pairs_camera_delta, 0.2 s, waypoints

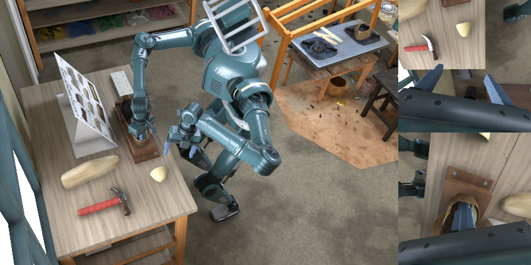R -248 26 1765, -6 64 77, -59 60 -54, 0. L -77 76 1516, -26 68 69, 96 12 24, 86. Base. Camera 1476, 7 -64 -77

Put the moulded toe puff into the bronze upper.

R: position x=+0 y=-18 z=-13 rotation rx=+0.4 ry=-0.1 rz=+0.1 | L: position x=-16 y=+9 z=+30 rotation rx=+5.1 ry=-1.0 rz=-2.7 grip=+13 | base forward=+0 left=+0 turn_left=+0.0
